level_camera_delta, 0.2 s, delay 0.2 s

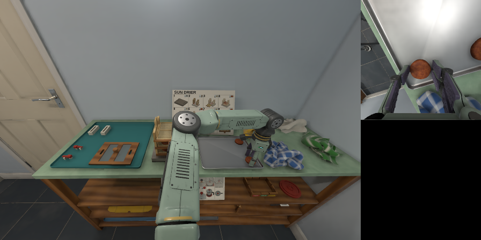R 369 513 417, 0 100 0, 33 0 94, 53. Base. Camera 540, 0 55 84, 100 0 0

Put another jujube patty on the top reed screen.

R500500500500500500492 B500500500
